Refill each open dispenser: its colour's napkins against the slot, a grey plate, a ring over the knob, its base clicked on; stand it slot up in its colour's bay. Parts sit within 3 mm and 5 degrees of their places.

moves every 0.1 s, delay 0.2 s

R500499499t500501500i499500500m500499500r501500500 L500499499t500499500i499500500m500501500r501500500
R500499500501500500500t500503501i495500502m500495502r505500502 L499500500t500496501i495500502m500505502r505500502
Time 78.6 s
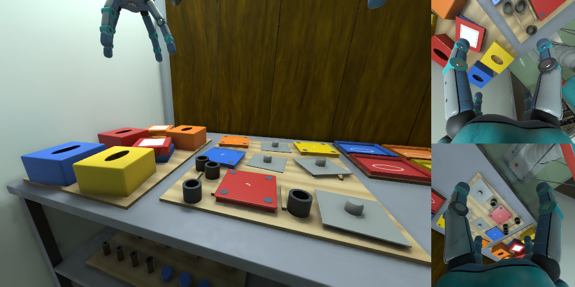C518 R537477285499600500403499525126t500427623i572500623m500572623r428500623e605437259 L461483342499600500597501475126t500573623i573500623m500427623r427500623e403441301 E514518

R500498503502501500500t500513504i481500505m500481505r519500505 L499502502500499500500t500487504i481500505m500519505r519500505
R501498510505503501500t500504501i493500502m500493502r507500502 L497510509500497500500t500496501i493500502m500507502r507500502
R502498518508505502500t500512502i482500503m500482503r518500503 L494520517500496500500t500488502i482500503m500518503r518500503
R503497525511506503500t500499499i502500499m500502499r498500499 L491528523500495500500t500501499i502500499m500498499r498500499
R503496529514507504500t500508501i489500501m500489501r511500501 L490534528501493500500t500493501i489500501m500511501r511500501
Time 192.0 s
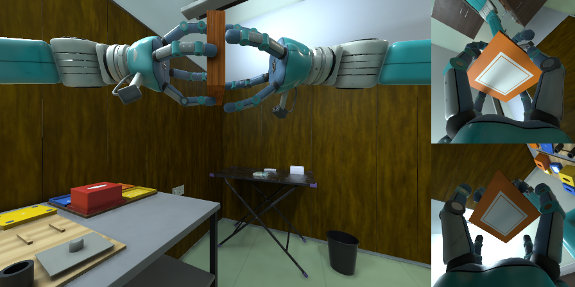C500 R506468320400500500500488401126t500430623i570500623m500570623r430500623e619480280 L497469320600501500499600509099t500558624i554500624m500445624r446500624e383479283 E500500

hold
hold
Rt500505500i496500500m500496500r503500500
Rt500513500i488500500m500489500r511500500
Rt500513500i488500500m500489500r511500500
Rt500509500i489500500m500490500r510500500
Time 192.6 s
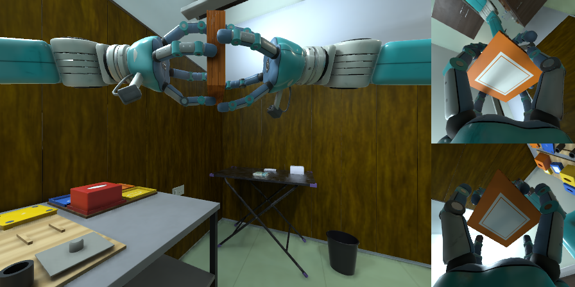C500 R504468320400500500500488401124t500431623i569500623m500569624r431500624e618480282 L497469320600501500499600509099t500558624i554500624m500445624r446500624e383479283 E500500

Rt500497500i498500500m500499500r501500500
Rt500501501i492500501m500492501r507500501
Rt500507501i486500501m500485501r514500501
Rt500512501i482500500m500481500r518500500
hold
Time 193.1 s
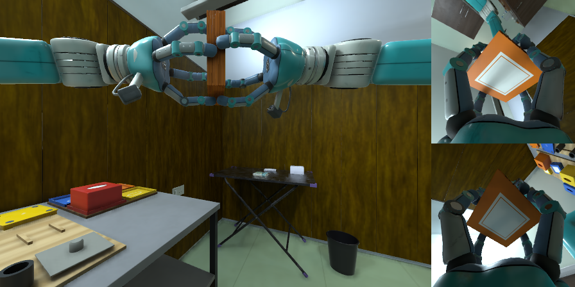C500 R504468320400500500500488401104t500441623i557500624m500558624r442500624e618480282 L497469320600501500499600509099t500558624i554500624m500445624r446500624e383479283 E500500

Rr516500500
Lm500516500
Li487500500
hold
Rr514500500
Rt500506500i487500500m500485500r513500500 Li488500500m500514500r514500500
Rt500505500i489500500m500487500r511500500 Lt500496500i491500500m500510500r510500500
Rt500503500i490500500m500489500r510500500 Lt500499500i497500500m500503500r503500500
Ri491500500m500490500r509500500 Lt500501500i501500500m500499500r499500500
Rt500502501i492501501m500491501r507501501 Lt500502500i502500500m500498500r498500500
Ri493501501m500492501r507501501 Lt500504500i503500500m500497500r497500500
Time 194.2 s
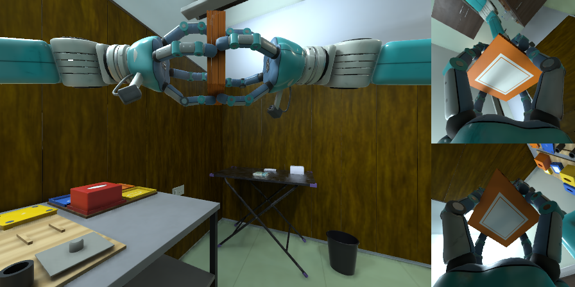C500 R504468320400500500500488401097t500445624i554500624m500556624r445500624e618480282 L498469320600501500499600509099t500558624i555500624m500445624r444500624e383479283 E500500

Rt500502500i494501501r506501501 Lt500505500i504500500m500496500r497500500
Rt500505500i489501500m500487500r511501500 Lt500510499i512500500m500488500r488500500
Rt500508500i486501500m500483500r514501500 Lr488500500
Ri485501500r515501500 Li509500499r492500499
Ri485501500m500483500r515501500 Lm500497499
Ri485501500r515501500
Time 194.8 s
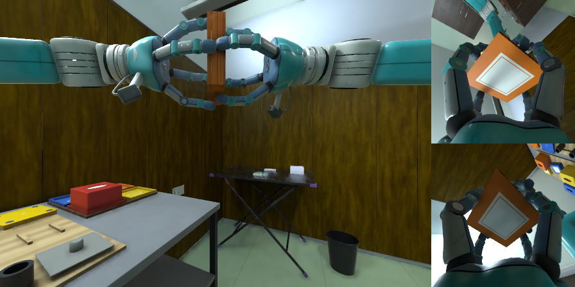C500 R504468320400500500500488401098t500445624i554500624m500556624r445500624e618480282 L497469320600501500499600509121t500567624i566500624m500434624r432500624e383479283 E500500

Ri485501500r515501500
Ri485501500r515501500 L499499499m500499500r499500500
L495499499
L488498499t500504500i504500500m500496500r496500500
L474499497m500496500r496500500
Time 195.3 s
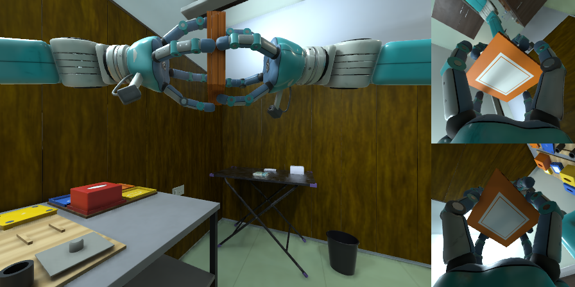C500 R504468320400500500500488401098t500445624i554500624m500556624r445500624e618480282 L497469320600501500499600509124t500569623i569500623m500432623r431500623e383479283 E500500

L460501495501500502500
R499498498 L452506492502500506500
R499497497500500498500 L450510488502501509500
R499495496500500493500 L450512485503501511500
R498492496501501489500 L450514483503501513500
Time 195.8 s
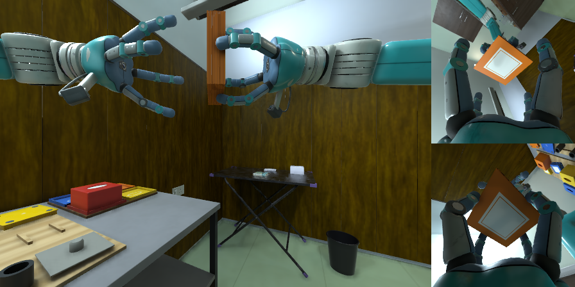C500 R503468320400501500500488401098t500445624i554500624m500556624r445500624e618480282 L478472318600507500493599510126t500573623i573500623m500427623r427500623e373479273 E500500

R498490495501501486500 L451515482503501514500
R498489494501500485500 L451515483504501513500
R498490495501500486500 L451515484504501513500
R498492495501501488500 L451516484503501514500
R499494496501501492500i485501500r515501500 L452515483503502514500
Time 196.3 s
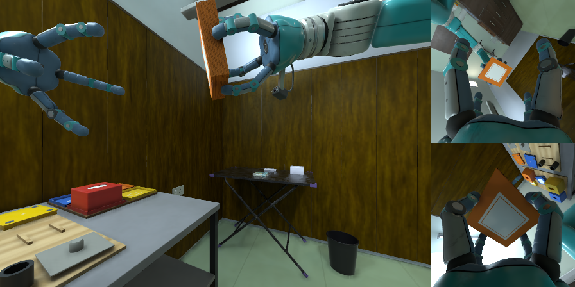C500 R502465318403524501497490401098t500445624i554500624m500556624r445500624e616463280 L450481309595530500470594516126t500573623i573500623m500427623r427500623e360471252 E500500

R500496498500500495500i485501500r515501500 L452515483503502513500
R500498499i485501500r515501500 L452515484503502513500
Ri485501500r515501500 L451516484503502513500
Ri485501500r515501500 L452516484503502513500
Ri485501500r515501500 L452515484502502514500
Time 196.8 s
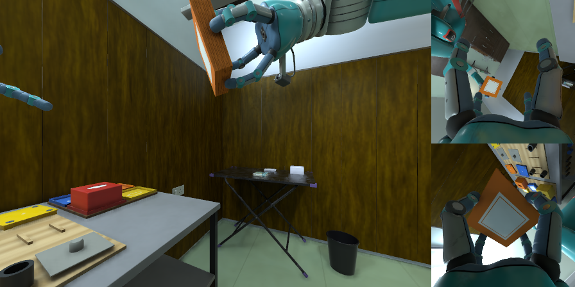C500 R502464317406535502495491401098t500445624i554500624m500556624r445500624e614453278 L423490301585553500448582523126t500573623i573500623m500427623r427500623e356464233 E500500

Ri485501500r515501500 L452516483502502514500
Ri485501500r515501500 L452516484502502513500
Ri485501500m501482500r515501500 L452515484502502513500
Ri485502500r515502500 L452516484502503514500
Ri485502500r515502500 L452516484502503514500
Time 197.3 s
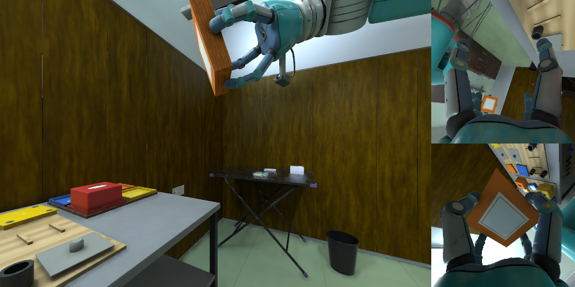C500 R502464317406534502495491401098t500445624i554500624m500556624r445500624e614453278 L396500292569573500430566528126t500573623i573500623m500427623r427500623e357457220 E500500

Ri485502500r515502500 L452516484502503513500
Ri485502500r515502500 L451516483502503513500
Ri485502500r515502500 L452516483502503514500e502498491
Ri485502500r515502500 L453516484502503514500
Ri485502500m501482500r515502500 L452516484501503514500
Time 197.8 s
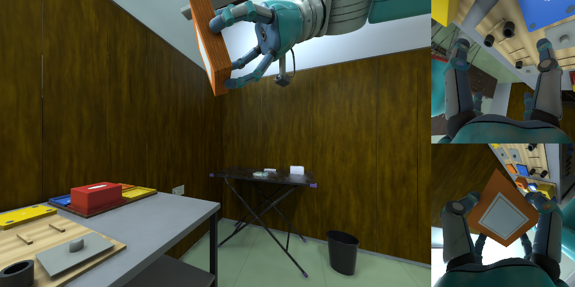C500 R502464317406534502495491401098t500445624i554500624m500556624r445500624e614453278 L368510283548588499418546535126t500573623i573500623m500427623r427500623e359453214 E500500

Ri485502500m501482500r515502500 L452516484501503513500
Ri485502500m501482500r515502500 L452516484501503513500
Ri485502500m501482500r515502500 L452516484501503514500
Ri485502500m501482500r515502500 L452517484501503514500
Ri485502500m501482500r515502500 L453519484501503513500
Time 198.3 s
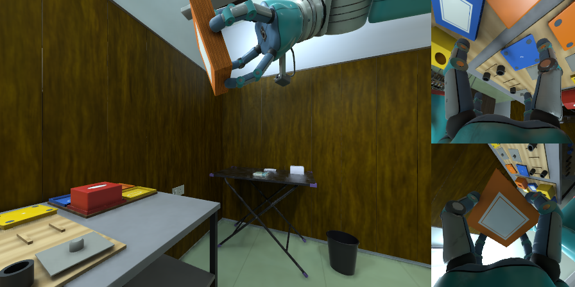C500 R502463317406534502495491401098t500445624i554500624m500556624r445500624e614453278 L341519274525597499412523541126t500573623i573500623m500427623r427500623e360452212 E500500

Ri485502500m501482500r515502500 L455523485500502513500
Ri485502500m501482500r515502500 L464528488500502511500
Ri485502500m501482500r515502500 L473530491500502508500
Ri485502500m501482500r515502500 L485521494500501505500
Ri485502500m501482500r515502500 L494511498
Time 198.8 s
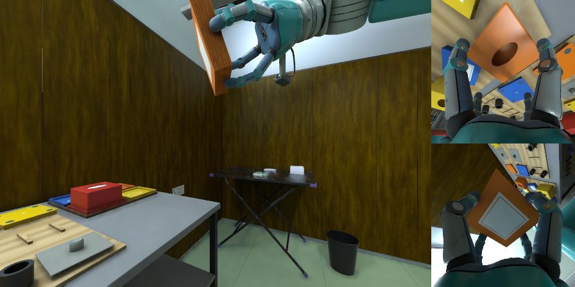C500 R502463317406534502495491401098t500445624i554500624m500556624r445500624e614453278 L316535266502600499411502546126t500573623i573500623m500427623r427500623e358455215 E500500

Ri485502500m501482500r515502500 L499504499
Ri485502500m501482500r515502500
Ri485502500m501482500r515502500
Ri485502500m501482500r515502500
Ri485502500m501482500r515502500
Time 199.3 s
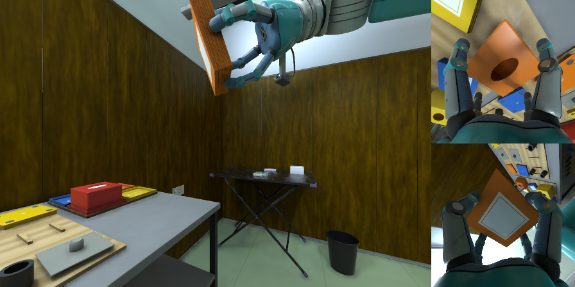C500 R502463317406534502495491401098t500445624i554500624m500556624r445500624e614453278 L315538266500600499411501546126t500573623i573500623m500427623r427500623e358456215 E500500

Ri485502500m501482500r515502500
Ri485502500m501482500r515502500
Ri485502500m501482500r515502500
Ri485502500m501482500r515502500
Ri485502500m501482500r515502500 L501499500
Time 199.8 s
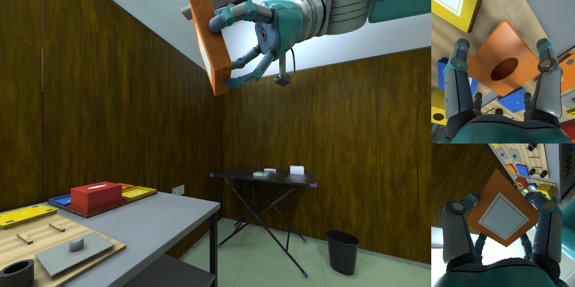C500 R502463317406534502495491401098t500445624i554500624m500556624r445500624e614453278 L315538266500600499411500546126t500573623i573500623m500427623r427500623e358456215 E500500

Ri485502500m501482500r515502500
Ri485502500m501482500r515502500
Ri485502499m501482500r515502500
Ri485502499m501482500r515502500
Ri486502500m501482500r515502500
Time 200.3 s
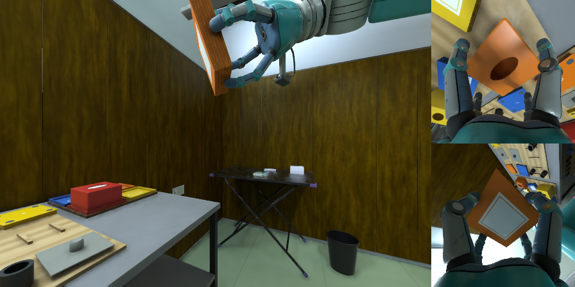C500 R502463317406534502495491401098t500445624i554500624m500556624r445500624e614453278 L315538266500600499411500546126t500573623i573500623m500427623r427500623e358456215 E500500

Ri486502500m501482500r515502500 L500501499
Ri486502500m501482500r515502500 L500505499
Ri486502500m501482500r515502500 L500509500
Ri486502500m501482500r515502500 L500510500501500500500
Ri486502500m501482500r515502500 L500510499
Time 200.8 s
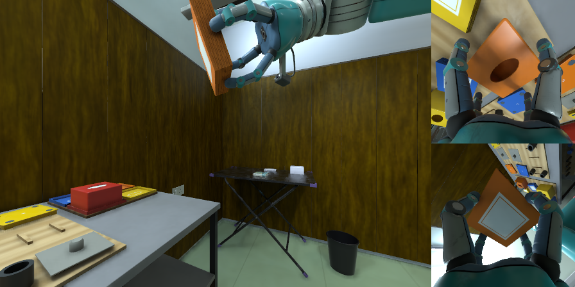C500 R502463317406534502495491401098t500445624i554500624m500556624r445500624e614453278 L315540266500600499411500546126t500573623i573500623m500427623r427500623e358456216 E500500

Ri486502500m501482500r515502500 L500508499
Ri486502500m501482500r515502500 L500505499
Ri486502500m501482500r515503500 L500502499
Ri486503500m501482500r515503500
Ri486503500m501482500r515503500
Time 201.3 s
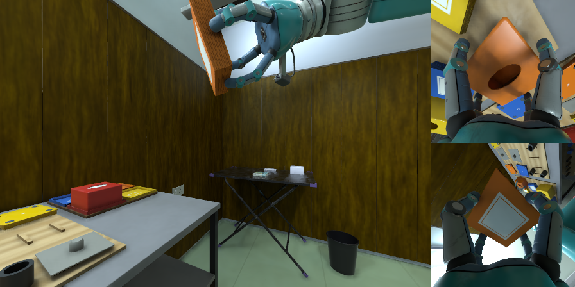C500 R502463317406534502495491401098t500445624i554500624m500556624r445500624e614453278 L315544266500600500411500546126t500573623i573500623m500427623r427500623e357458217 E500500

Ri486503500m501482500r515503500 Lt500492500i492500500m500509500r509500500
Ri486503500m501482500r515503500 Lt500488500i488500500m500512500r512500500
Ri486503500m501482500r515503500 Lt500489500i489500500m500512500r512500500
Ri486503500m501482500r515503500 Lt500493501i496500501m500505501r504500501
Ri486503500m501482500r515503500 Lt500488504i482500504m500522504r520500504
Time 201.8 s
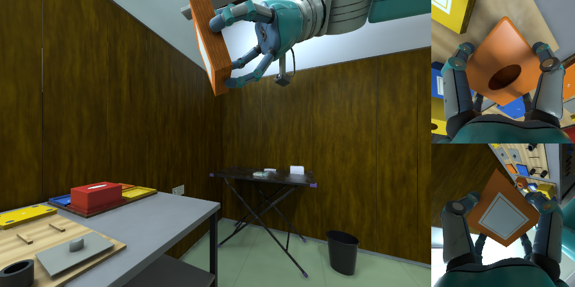C500 R502463317406534502495491401098t500445624i554500624m500556624r445500624e614453278 L315545266500600500411500546118t500566623i564500624m500435623r436500623e357458217 E500500

Ri486503500m501482500r515503500 Lt500476504i465500502m500539502r537500502
Ri486503500m501482500r515503500 Lt500472502i459500499m500545499r542500499
Ri486503500m501482500r515503500 Li461500499r541500499
Ri486503500m501482500r515503500
Ri486503500m501482500r515503500 Li461500499
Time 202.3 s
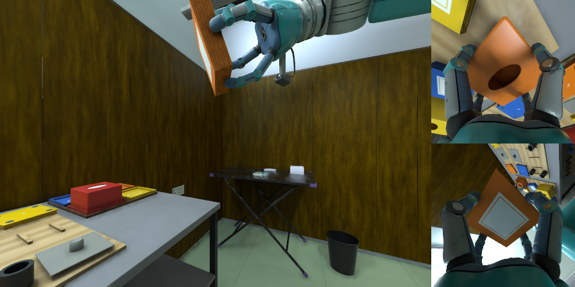C500 R502463317406534502495491401098t500445624i554500624m500556624r445500624e614453278 L315544266500600500411500546115t500564624i562500625m500436624r437500624e357458217 E500500

Ri486503500m501482500r515503500
Ri486503500m501482500r515503500 L500497500
Ri486503500m501482500r514503500 L500492500
Ri486503500m501482500r514503500 L501481500
Ri486503500m501482500r515503500 L504468500500501499500
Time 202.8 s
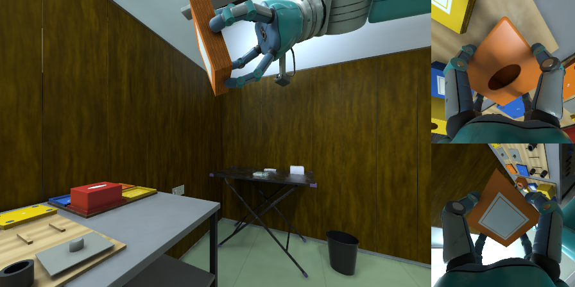C500 R502463317406534502495491401098t500445624i554500624m500556624r445500624e614453278 L315544266500600500411500546115t500564624i562500625m500436624r437500624e357458217 E500500

Ri486503500m501482500r515503500 L512462503500503496500
Ri486503500m501482500r515503500 L523464508500505491500
Ri486503500m501482500r514503500 L534472512501507487500
Ri486503500m501482500r514503500 L541479514501508485500e499502498
Ri486503500m501482500r514503500 L545483515502509483500
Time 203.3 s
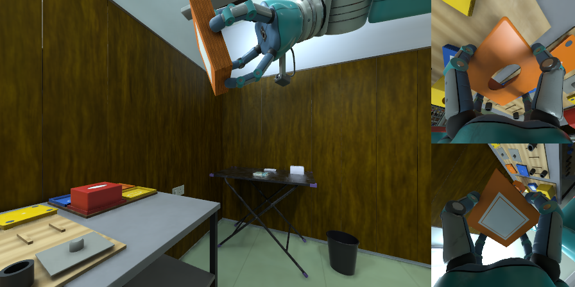C500 R502463317406534502495491401098t500445624i554500624m500556624r445500624e614453278 L322528269509600500414508551115t500564624i562500625m500436624r437500624e359453214 E500500

Ri486503500m501482500r514503500 L545484516503510483500
Ri486503500m501482500r514503500 L545484516503510483500
Ri486503500m501482500r514503500 L545484516503509483500
Ri486503500m501482500r514503500 L546484516504508483500
Ri486503500m501481500r514503500 L545485516505508483500
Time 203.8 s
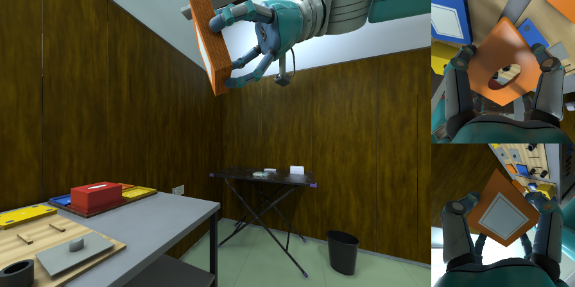C500 R502463317406534502495491401098t500445624i554500624m500556624r445500624e614453278 L348519277539592500431530565115t500564624i562500625m500436624r437500624e359454214 E500500

Ri486503500m501481500r514503500 L544485516505508483500
Ri486503500m501481500r514503500 L545485516506508483500
Ri486503500m501482500r514503500 L545484516506507483500
Ri486503500m501482500r514503500 L545484515506506483500
Ri485503500m501481500r514503500 L545485515507506483500
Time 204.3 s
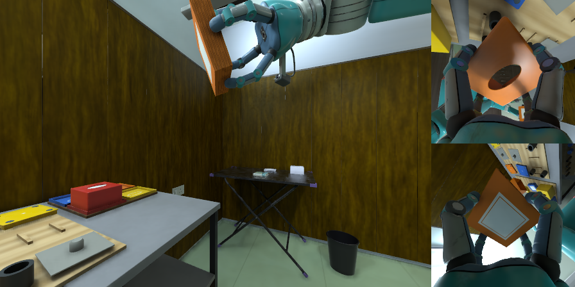C500 R502463317406534502495491401098t500445624i554500624m500556624r445500624e614453278 L373511287566575499453542578115t500564624i562500625m500436624r437500624e357457218 E500500

Ri486503500m501481500r514503500 L545485516508506483500
Ri486503500m501481500r514503500 L545485516508505483500
Ri486503500m501481500r514503500 L545485515508505483500
Ri485503500m501481500r514503500 L545485515509504483500
Ri485503500m501481500r514503500 L545485516509504483500i462499499m499545499r541499499
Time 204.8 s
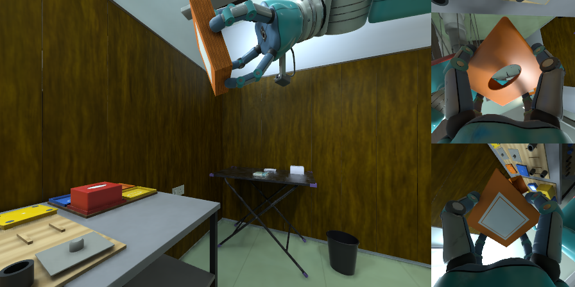C500 R502463317406534502495491401098t500445624i554500624m500556624r445500624e614453278 L399503296587550499476542588115t500564624i562500625m500436624r437500624e356461224 E500500

Ri485503500m501481500r514503500 L545485516509503483500
Ri485503500m501481500r514503500 L545485516509502483500e501511523
Ri485503500m501481500r514503500 L546485515509502483500
Ri485503500m501481500r514503500 L546485515509501483500
Ri485503500m501481500r514503500 L545486515509500483500
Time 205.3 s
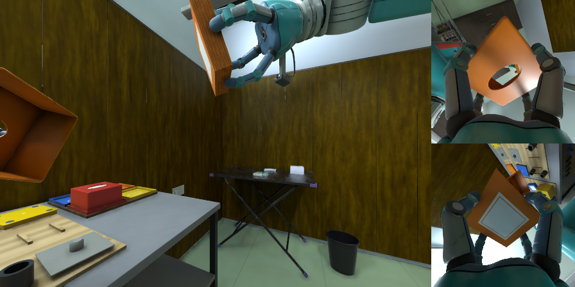C500 R502463317406534502495491401098t500445624i554500624m500556624r445500624e614453278 L425495305598519499494531595115t500564624i562500625m500436624r437500625e356467235 E500500

Ri485503500m501481500r514503500 L546485516510500483500
Ri485503500m501481500r514503500 L546485516510500484500
Ri485503500m501481500r514503500 L546485515509499483500i462499499m499545498r541499499
Ri485503500m501481500r514503500 L547485514508498484500i462499499m499545498r541499499
Ri485503500m501481500r514503500 L549484513508498485500i462499499m499545498r541499499e522530536
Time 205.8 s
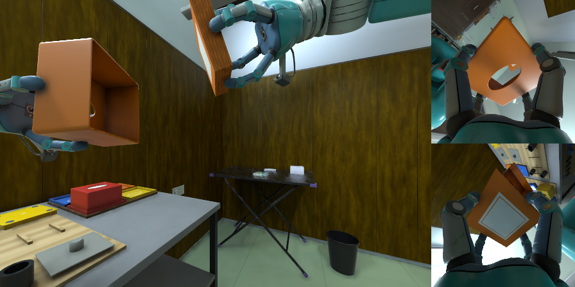C500 R502464317406534502495491401098t500445624i554500624m500556624r445500624e614453278 L451487314599488499503514599115t500564624i562500625m500436624r438500625e359479252 E500500

Ri485503500m501481500r514503500 L548483511507498488500i462499499m499545498r541499499
Ri485503500m501481500r514503500 L543484508505498492500i462499499m499545498r540499499
Ri485503500m501481500r514503500 L533487503502498495500i462499499m499545498r540499499
Ri485503500m501481500r514503500 L518492500i462499499m499545498r540499499
Ri485503500m501481500r514503500 L508496498500500499500i462499499m499545498r540499499
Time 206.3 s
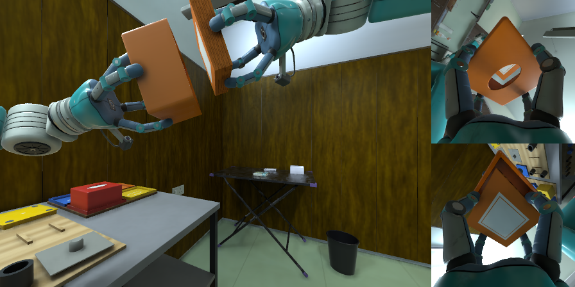C500 R502463317406534502495491401098t500445624i554500624m500556624r445500624e613453278 L475478320594466499501501600115t500564624i562500625m500436624r438500625e371494270 E500500

Ri485503500m501481500r514503500 Li462499499m499545498r540499499
Ri485503500m501481500r514503500 L500498499i462499499m499545498r540499499
Ri485503500m501481500r514503500 Li462498499m499545498r540499499
Ri485503500m501481500r514503500 Li462498499m499545498r540498499
Ri485503500m501481500r514503500 Li462498499m499545498r540498499
Ri485503500m501481500r514503500 Li462498499m499545498r540498499
Ri485503500m501481500r514503500 Li462498499m499545498r540498499
Rt500507500i485503500m501481500r514503500 Li462498499m499545498r540498499
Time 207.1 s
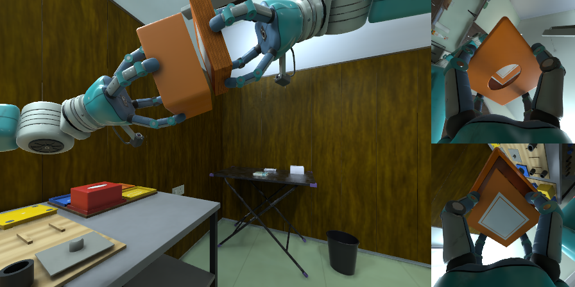C500 R502463317406534502495491401098t500445624i554500624m500556624r445500624e614453278 L479477321593465500501501600115t500564624i562500625m500436624r438500625e374496273 E500500

Ri485503500m501481500r514503500 Li462498499m499545498r540498499
Rt500508500i484503500m501480500r515503500 Li462498499m499545498r540498499
R500500500i484503500m501480500r516503500 Li462498499m499545498r540498499
R499501501i484503500m501480500r515503500 Li462498499m499545498r540498499
R498505503i484503500m501480500r515503500 Li462498499m499545498r540498499
R497508505500501501500i485503500m501480500r515503500 Li462498499m499545498r540498499
R495508505i485503500m501481500r515503500 Li462498499m499545498r540498499
R493506503t500507500i485503500m501481500r515503500 Li462498499m499545498r540498499
R491504501i485503500m501481500r514503500 Li462498499m499545498r540498499
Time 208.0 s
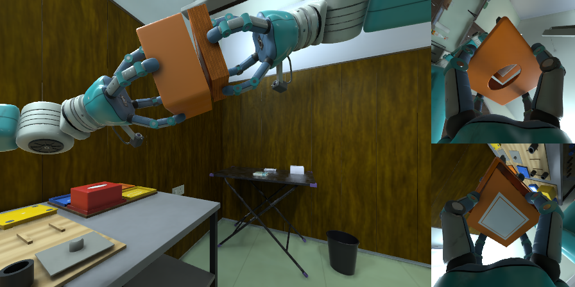C500 R501466319406534502494491401097t500445624i554500624m500555624r445500624e613455279 L479477321594465500501501600115t500564624i562500625m500436624r438500625e374496273 E500500

R491502499i485503500m501481500r514503500 Li462498499m499545498r540498499
R494500498i486503500m501482500r514503500 Li462498499m499545498r540498499
R497500499t500505500i489502500m501486500r510502500 Li462498499m499545498r540498499
R499499499t500502500i496501500m500495500r503501500 Li462498499m499545498r540498499
Rt500499500i501500500m500501500r499500500 Li462498499m499545498r540498499
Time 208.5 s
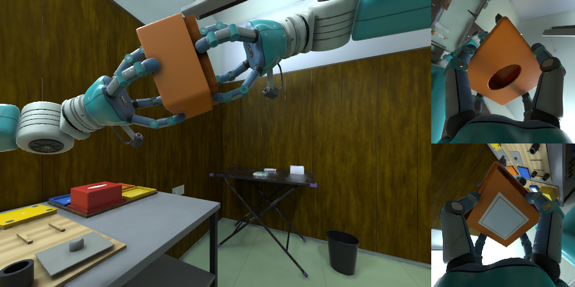C500 R497469320406534502494491401097t500445624i554500624m500555624r445500624e610456281 L479477321593465500501501600115t500564624i562500625m500436624r438500625e374496273 E500500

Rt500498500i502500500m500502500r498500500 Li462498499m499545498r540498499
Rt500497500i503500500m500503500r497500500 Li462498499m499545498r540498499
Rt500496500i504500500m500504500r496500500 Li463498499m499545498r540498499
Rt500488500i513500500m500513500r488500500 Li463498499m499545498r540498499
Rm500511500 Li463498499m499545498r540498499
Rm500507499 Li463498499m499545498r540498499
